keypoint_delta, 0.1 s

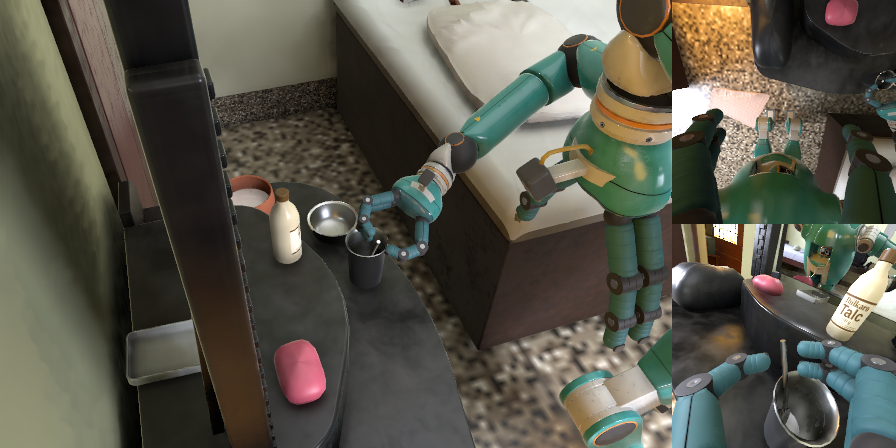R 60 682 648, -64 24 -73, -76 -33 55, 26, tips 0 -22 129, 12 21 131, -12 21 131. L 204 379 338, 0 100 0, -31 0 95, 126, tips 0 75 145, 12 -74 147, -12 -74 147. Camera 1370, -1 70 72, 100 1 0

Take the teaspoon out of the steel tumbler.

R495501495495499504506504496t500504501i500497499m500497499 L500500500
